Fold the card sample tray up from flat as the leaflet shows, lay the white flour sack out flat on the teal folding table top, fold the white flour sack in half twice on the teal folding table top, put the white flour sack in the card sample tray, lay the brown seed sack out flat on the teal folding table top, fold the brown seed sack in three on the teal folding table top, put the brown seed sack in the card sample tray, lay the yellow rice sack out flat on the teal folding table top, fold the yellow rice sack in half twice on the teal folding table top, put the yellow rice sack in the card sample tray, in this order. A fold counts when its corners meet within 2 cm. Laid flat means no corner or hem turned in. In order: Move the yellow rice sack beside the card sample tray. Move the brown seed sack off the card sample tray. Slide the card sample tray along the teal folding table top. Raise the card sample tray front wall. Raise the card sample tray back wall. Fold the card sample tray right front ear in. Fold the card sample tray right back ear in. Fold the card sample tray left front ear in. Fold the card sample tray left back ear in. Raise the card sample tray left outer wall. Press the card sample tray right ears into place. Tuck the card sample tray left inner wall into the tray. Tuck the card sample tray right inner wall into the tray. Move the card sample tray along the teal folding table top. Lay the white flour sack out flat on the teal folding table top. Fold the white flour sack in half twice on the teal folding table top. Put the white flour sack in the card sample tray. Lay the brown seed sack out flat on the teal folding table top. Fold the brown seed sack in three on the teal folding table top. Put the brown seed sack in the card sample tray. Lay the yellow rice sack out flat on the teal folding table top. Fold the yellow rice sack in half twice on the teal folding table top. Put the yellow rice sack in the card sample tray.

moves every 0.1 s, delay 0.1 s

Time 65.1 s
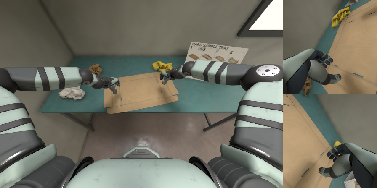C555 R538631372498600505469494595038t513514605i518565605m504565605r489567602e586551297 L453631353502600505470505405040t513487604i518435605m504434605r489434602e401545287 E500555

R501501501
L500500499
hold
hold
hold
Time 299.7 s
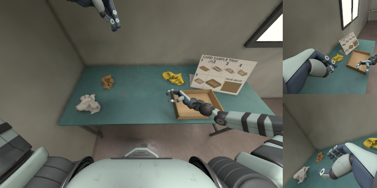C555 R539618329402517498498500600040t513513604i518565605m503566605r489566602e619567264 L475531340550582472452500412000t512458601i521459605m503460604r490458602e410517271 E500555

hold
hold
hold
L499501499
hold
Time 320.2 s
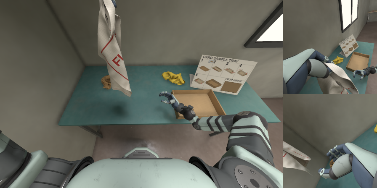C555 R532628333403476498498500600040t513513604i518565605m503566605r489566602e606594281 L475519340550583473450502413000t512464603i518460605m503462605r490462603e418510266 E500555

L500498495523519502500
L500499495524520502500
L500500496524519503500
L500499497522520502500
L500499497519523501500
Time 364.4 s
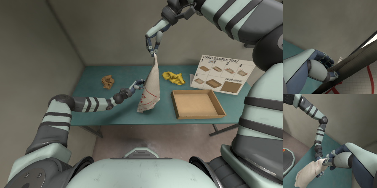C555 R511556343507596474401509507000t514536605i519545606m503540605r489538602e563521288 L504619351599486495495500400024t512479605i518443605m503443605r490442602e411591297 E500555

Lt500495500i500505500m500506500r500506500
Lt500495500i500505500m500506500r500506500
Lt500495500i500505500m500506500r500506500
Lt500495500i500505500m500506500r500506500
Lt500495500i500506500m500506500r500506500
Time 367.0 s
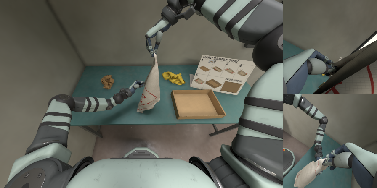C555 R511556343507596474401509507000t514536605i519545606m503540605r489538602e563521288 L504619351599486495495500400000t513463605i518457606m503462605r489462602e411591297 E500555

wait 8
Lt506458472i496526485m502511492r500498500
Lt503477488i498511494m501500497r499492501
Lt500504498i499493499m500486500r499487501
Lt499518500i500486500m500482500r500485500
Lt500520499i501485499m501481501r500486500
Lm501489501r501491499
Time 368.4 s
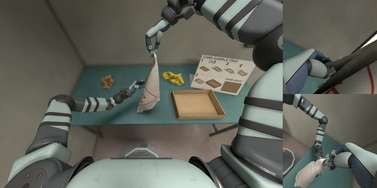C555 R511557343507596474401509507000t514536605i519545606m503540605r489538602e563521288 L504619351599486495495500400012t513471605i517448605m503447605r489448602e411591297 E500555

Lt500505500i500496500m500497500
hold
Lr500499500
Lt500499500i500501500
hold
hold
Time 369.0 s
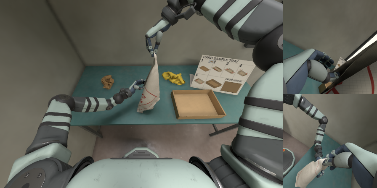C555 R511556343507596474401509507000t514536605i519545606m503540605r489538602e563521288 L504619351599486495495500400027t513480605i518441605m503441605r490441602e411591297 E500555

L494500499
L481500499
R500499498 L470500498
R500497498 L466501497
R501493498501504500500 L466502492501499501500
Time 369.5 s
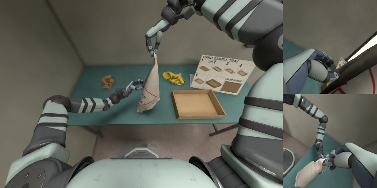C555 R511557343507596474401509507000t514536605i519545606m503540605r489538602e563521288 L497620351599486495495500400027t513480604i518441605m503441605r489441602e406590294 E500555

R503489498503513499500 L465504483500495504500
R504485497505521498500 L465505474500493507500
R504481496506524497500 L465505469500492508500e466489471
R504479496506524497500 L464505467500491508500
R504479498506525497500 L463506468500491508500
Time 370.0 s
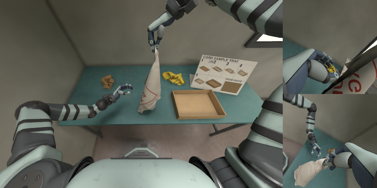C555 R512550342503598478406510534000t514536606i519545606m503539605r489538602e564513278 L477623341600495505505499400027t513480604i518441605m503441605r489441602e391585283 E500555

R504481500506525497500m501488492 L467507472499492508500
R505484500505526498500 L472506476499494507500
R505488499503528499500 L479504481500495505500
R504494499501531501500m501489493 L491501490
R503498499499532502500
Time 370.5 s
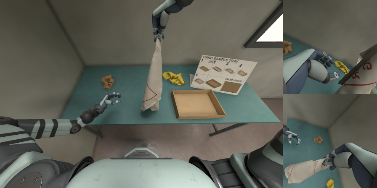C555 R514541343498599486434509575000t515536605i519546607m504538604r489538602e560504264 L461626328598508519519500402027t513480604i518441605m503441605r489441602e379581266 E500555

R503500500498533502500
R503500500498533503500
R502499498499533503500
R502499497499532502500e484498495
R502499497498532502500
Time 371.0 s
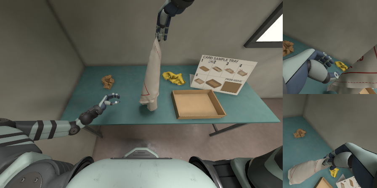C555 R514540343484598488490510599000t515536605i519546607m504538604r489538602e553500255 L460626327598509519519500402027t513480604i518441605m503441605r489441602e379581265 E500555

R503499498498533503500
R503500499497533503500
R502500499496532503500
R502499499495532504500
R502499498494532505500
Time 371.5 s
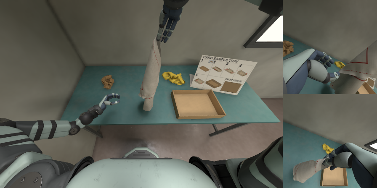C555 R514540343473596496548517586000t515537605i519546607m503538605r489538602e541501255 L461627328598509519519500402027t513480604i518441605m503441605r489441602e379581265 E500555

R503500498493532505500
R503500498493531505500
R502500498495522504500
R501500498498509502500
hold
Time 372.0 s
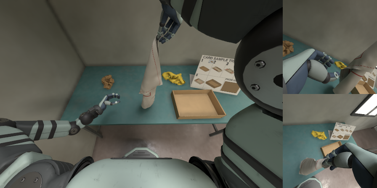C555 R514540343464593502583532546000t515537605i519546607m503538605r489538602e527507262 L461627327598509519519500402027t513480604i518441605m503441605r489441602e379581265 E500555

hold
hold
hold
hold
hold
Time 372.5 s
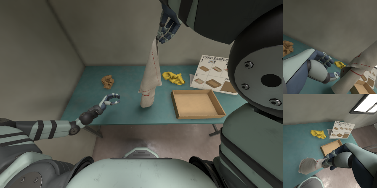C555 R514540343463593502583532545000t515537605i519546607m503538605r489538602e527507262 L461626327598509519519500402027t513480604i518441605m503441605r489441602e379581266 E500555

R502499498500501500500
hold
hold
hold
hold
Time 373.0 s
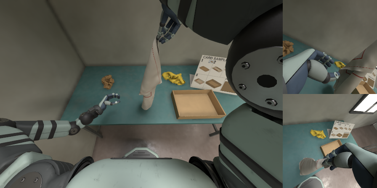C555 R514540343464593502584532544000t515537605i519546607m503538605r489538602e527507262 L461626327598509519519500402027t513480604i518441605m503441605r489441602e379581265 E500555

hold
hold
hold
hold
hold
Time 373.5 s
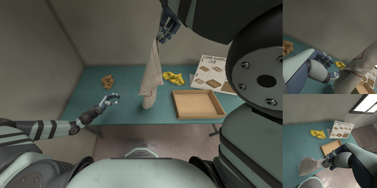C555 R514540343464593502584532544000t515537605i519546607m503538605r489538602e527508262 L461627327598509519519500402027t513480604i518441605m503441605r489441602e379581265 E500555

hold
hold
hold
hold
hold
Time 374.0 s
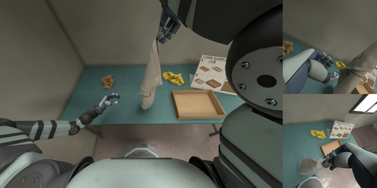C555 R514540343464593502584532544000t515537605i519546607m503538605r489538602e527508262 L461627327598509519519500402027t513480604i518441605m503441605r489441602e379581265 E500555

hold
hold
hold
hold
hold
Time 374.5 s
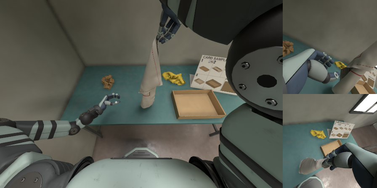C555 R514540343464593502584532544000t515537605i519546607m503538605r489538602e527507262 L461627327598509519519500402027t513480604i518441605m503441605r489441602e379581265 E500555

hold
hold
hold
hold
hold
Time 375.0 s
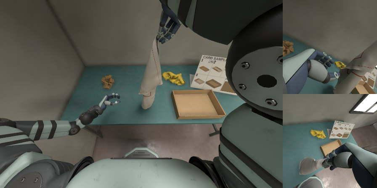C555 R514540343464593502584532544000t515537605i519546607m503538605r489538602e527507262 L461627327598509519519500402027t513480604i518441605m503441605r489441602e379581265 E500555

hold
hold
hold
hold
hold
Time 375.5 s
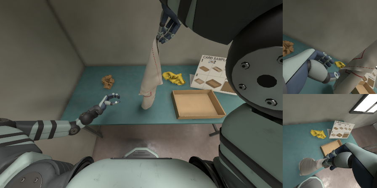C555 R514540343464593502584532544000t515537605i519546607m503538605r489538602e527507262 L461627327598509519519500402027t513480604i518441605m503441605r489441602e379581265 E500555

hold
hold
hold
hold
hold
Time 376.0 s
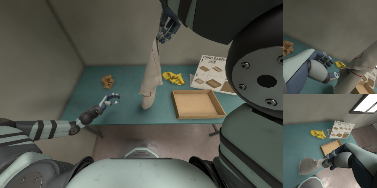C555 R514540343464593502584532544000t515537605i519546607m503538605r489538602e527507262 L461627327598509519519500402027t513480604i518441605m503441605r489441602e379581265 E500555

hold
hold
hold
hold
hold
R507501501501512507500
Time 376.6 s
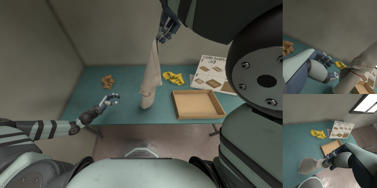C555 R514540343464593502584532544000t515537605i519546607m503538605r489538602e527507262 L461627327598509519519500402027t513480604i518441605m503441605r489441602e379581265 E500555

R513502503503523513500
R516502505504527515500
R515502504503527516500
R512502503503528516500
R510502501503528515500
